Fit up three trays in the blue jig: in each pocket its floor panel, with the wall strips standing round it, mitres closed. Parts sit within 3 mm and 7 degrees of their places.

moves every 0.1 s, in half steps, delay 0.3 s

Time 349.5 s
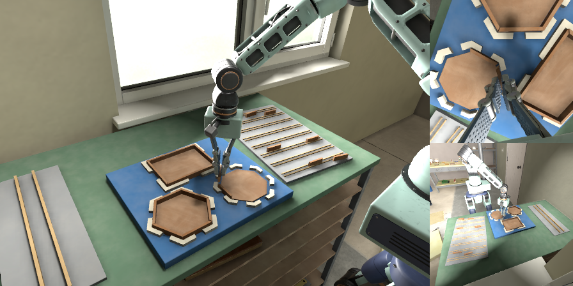C534 R508635421500600500401500515005e577510428

R498510498
hold
R498504500
R498508500
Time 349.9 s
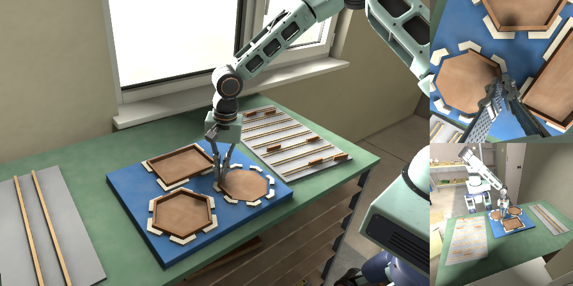C534 R508639421500600499401500515005e576512428

R500508500
R500506500
hold
hold
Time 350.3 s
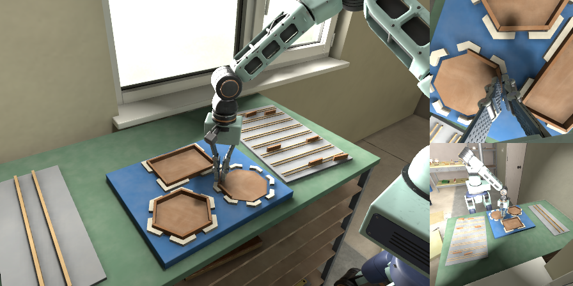C534 R508640420500600499401500515005e575513428

hold
hold
R500500500500500500511
hold
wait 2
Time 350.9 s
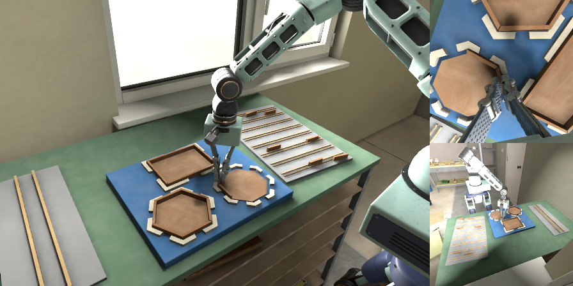C534 R508640420500600499401500515005e575513428

R500498500
R500492500
R501482504
R504474509500502500500
